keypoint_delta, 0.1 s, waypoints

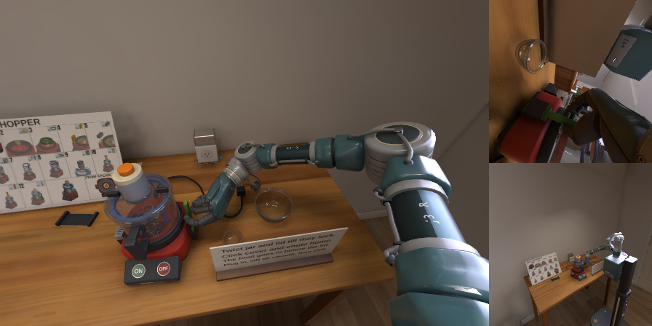R -142 438 283, -91 40 -12, 13 0 -99, 8, tips 15 34 124, 24 57 125, 7 57 125, -10 43 56, -22 41 51. Base. Camera 556, 0 67 74, 100 0 0

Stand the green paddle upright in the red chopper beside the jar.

R501502499498498507499497498t500499500i500502500m500501500r500500500l501499502 B500500500
